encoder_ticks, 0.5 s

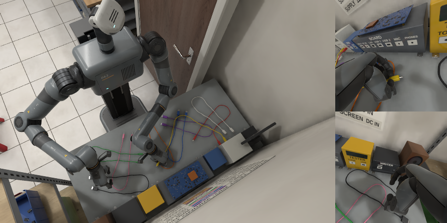R joints -4 61 0 119 -134 70 -124, 486 -283 137, 2 26 -97, 91 -41 -9, 13, tips 17 26 108, 26 67 109, 6 44 75, -13 40 67. L joints 29 10 -59 83 -6 -91 108, 545 -14 8, 7 -14 -99, -74 -67 4, 0, tips 17 -34 107, 25 -56 110, 6 -44 70, -13 -40 61. Torso joints 748. Base. Camera 674 -149 1342, -26 25 -93, 53 84 7
2000,2740,2050,3407,520,2845,633,13,17,26,108,26,67,109,6,44,75,-13,40,67,2382,2156,1375,2996,1981,1009,3282,0,17,-34,107,25,-56,110,6,-44,70,-13,-40,61,748,0,0,2048

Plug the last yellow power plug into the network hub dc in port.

2001,2740,2050,3406,520,2846,633,13,17,26,108,26,66,109,6,44,75,-13,40,67,2457,2218,1287,3020,2086,1004,3366,0,22,-61,90,23,-31,88,6,-44,64,-13,-41,58,748,0,0,2048
